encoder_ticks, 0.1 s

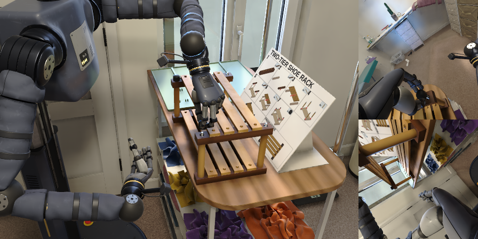R joints -14 32 -14 99 119 -79 55, 291 -99 128, -30 77 56, 24 63 -74, 96, tips 15 -12 123, 21 106 124, 4 106 125, -13 107 122, -28 104 102. L joints 89 18 -94 102 70 -53 32, 483 -96 232, -1 0 -100, -52 85 1, 19, tips 15 -28 124, 24 -62 126, 6 -63 125, -10 -43 56, -22 -42 51. Torso joints 817. Base. Camera 524 -968 806, -10 83 -55, 99 12 -1
1891,2407,1891,3173,3408,1150,2672,96,15,-12,123,21,106,124,4,106,125,-13,107,122,-28,104,102,3064,2249,976,3203,2847,1442,2416,19,15,-28,124,24,-62,126,6,-63,125,-10,-43,56,-22,-42,51,817,0,0,2048

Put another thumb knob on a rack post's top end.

1891,2407,1891,3172,3408,1150,2672,96,15,-12,123,21,106,124,4,106,125,-13,107,122,-28,104,102,3062,2248,975,3203,2841,1445,2419,4,17,-46,119,22,-50,122,6,-57,123,-10,-43,55,-22,-42,51,817,0,0,2048
